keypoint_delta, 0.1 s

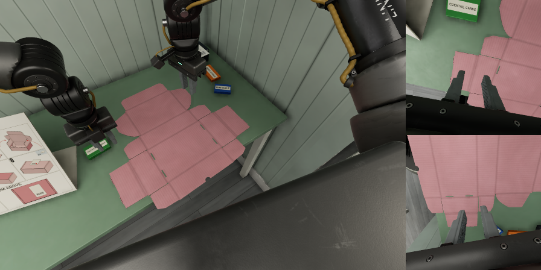R -46 447 461, 0 100 0, -73 0 68, 27. L -296 517 293, 0 100 0, 81 0 59, 32. Base. Head -20 58. Camera 686, 0 85 53, 100 0 0

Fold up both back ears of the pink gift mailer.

R526525527473500513527500487 L497507503473500480526500518 B500500500 E501500
